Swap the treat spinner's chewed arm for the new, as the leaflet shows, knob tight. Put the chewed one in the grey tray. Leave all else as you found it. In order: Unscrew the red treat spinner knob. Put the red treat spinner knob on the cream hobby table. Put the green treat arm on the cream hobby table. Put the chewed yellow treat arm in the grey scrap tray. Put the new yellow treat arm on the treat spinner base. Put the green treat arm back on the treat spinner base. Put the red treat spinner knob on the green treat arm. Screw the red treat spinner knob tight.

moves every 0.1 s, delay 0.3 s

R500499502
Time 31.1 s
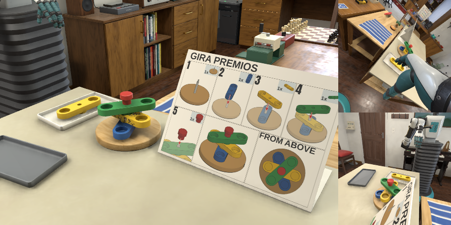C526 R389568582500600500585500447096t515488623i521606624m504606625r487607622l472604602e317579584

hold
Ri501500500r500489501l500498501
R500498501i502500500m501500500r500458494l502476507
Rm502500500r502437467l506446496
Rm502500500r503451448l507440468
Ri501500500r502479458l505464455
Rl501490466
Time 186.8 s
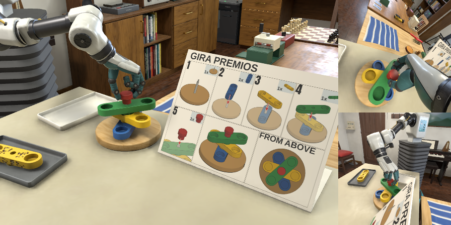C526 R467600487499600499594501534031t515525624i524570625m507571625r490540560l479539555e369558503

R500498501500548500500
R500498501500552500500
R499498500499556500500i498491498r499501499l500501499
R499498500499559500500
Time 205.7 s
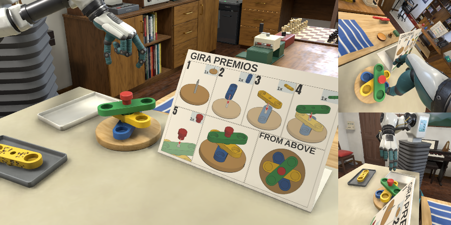C526 R468574488500600501597500476075t515502624i524592625m506592625r490540566l478539560e368553500

hold
hold
hold
hold
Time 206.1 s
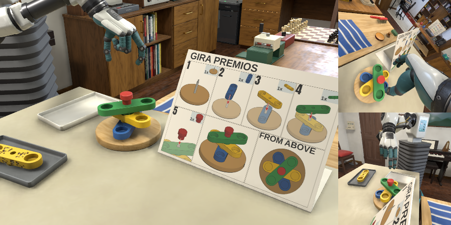C526 R468573488500600500597500475075t515502624i524592625m506592625r490540566l478539560e369553500

R500499502
hold
hold
hold
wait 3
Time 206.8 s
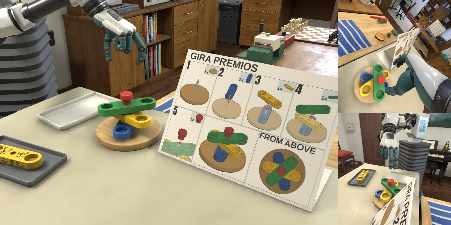C526 R468573488500600500597500475075t515502624i524592625m506592625r490540566l478539560e369553500

hold
hold
hold
hold
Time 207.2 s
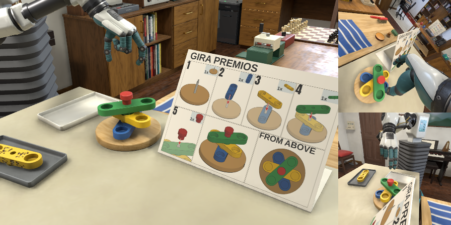C526 R468573488500600500597500475075t515502624i524592625m506592625r490540566l478539560e369553500

hold
hold
hold
hold
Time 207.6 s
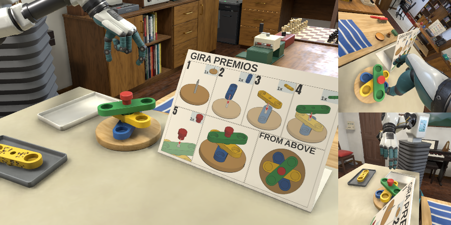C526 R468573488500600500597500475075t515502624i524592625m506592625r490540566l478539560e369553500

done
